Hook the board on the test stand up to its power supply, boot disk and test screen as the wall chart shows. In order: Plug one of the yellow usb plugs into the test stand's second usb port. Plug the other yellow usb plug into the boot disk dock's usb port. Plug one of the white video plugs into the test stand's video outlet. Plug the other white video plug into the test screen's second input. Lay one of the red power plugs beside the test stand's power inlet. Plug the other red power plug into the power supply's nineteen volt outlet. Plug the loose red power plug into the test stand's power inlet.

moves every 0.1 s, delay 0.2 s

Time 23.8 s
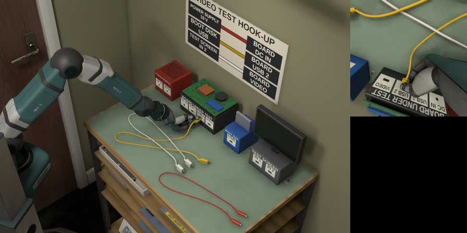C544 R521834595595505531492599510000t517538623i516556625m507545563e419737556

R506499509
hold
R507499508
hold
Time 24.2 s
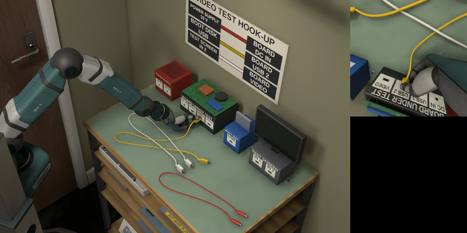C544 R521835595595504532492599509000t517538623i516556625m507545563e419737556

hold
R508498507
R507498508
hold
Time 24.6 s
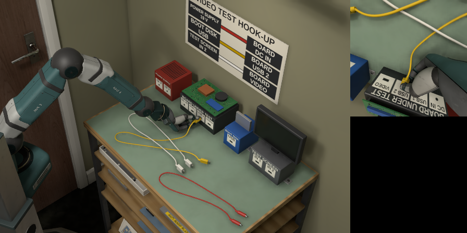C544 R521834595595504532492599509000t517538623i516556625m507545563e420737556

hold
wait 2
R503499505
R502500503
R500500501
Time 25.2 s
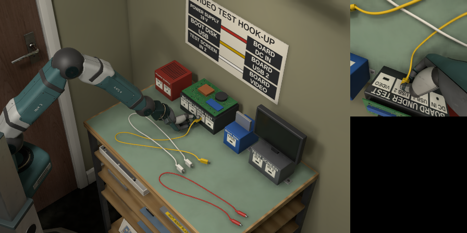C544 R522835595595504532493599509000t517538623i516556625m507545563e420737557

R499500500500500500500
R498500500
R498500500
R498500500
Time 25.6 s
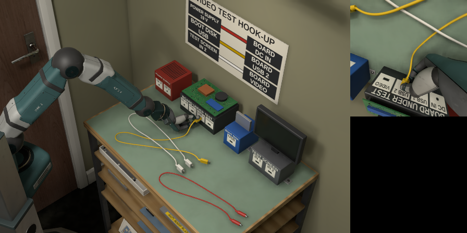C544 R522835595595504532493599509000t516538623i516556625m507545563e419737556

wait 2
R499500500t501512496i502488496
Rt501500500i500499500
R500500501t500498500i500502500
R500500501t500496500i499504500
Rt500494500i499507500m500500502
Rt500493500i499507500m500497504
R500500500t500495500i500504500m500499504
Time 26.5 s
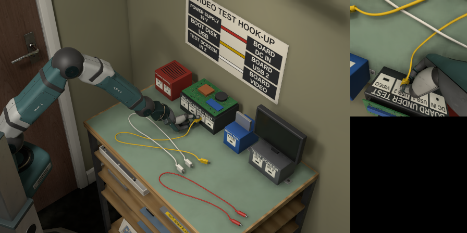C544 R522835595595504532493599509004t516533624i516560625m507545564e419737556

R498500499m500498505
R489500495m499500507
R480499492501501500500
R475495489503503501500t500500501
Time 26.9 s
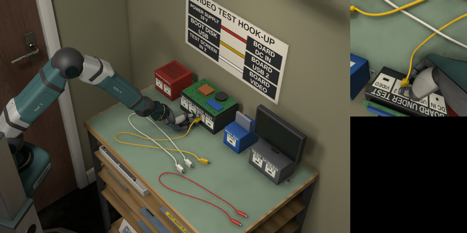C544 R520835594595504532493599509009t516529624i516564625m507542570e418736556

R474490489507506503500
R476481490514512506500
R479473491520517509500
R481469491523519510500
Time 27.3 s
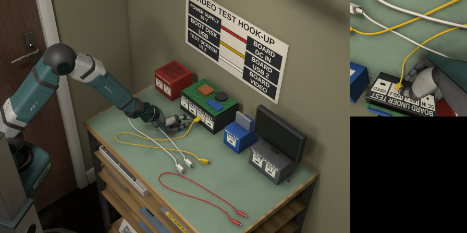C544 R510831590597505525490598518010t515529625i516565625m506543574e410728553

R482470492522519509500
R486476494518516508500
R490483496513512506500
R496491498507506503500
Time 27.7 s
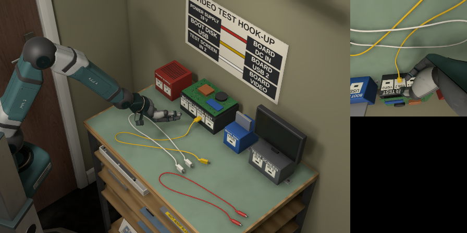C544 R501818585599516499487583554010t515529625i516565625m506543574e398720547

R499497499
hold
hold
R509501489508509501500t500501500i500499500
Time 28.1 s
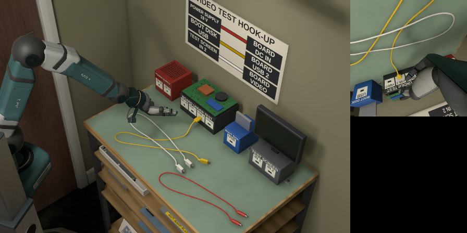C544 R500816584598519495488579560010t515529625i516565625m506543574e395719546

R519502477517519503500
R524503469523524503500
R525503465526526503500
R525504463527527502500
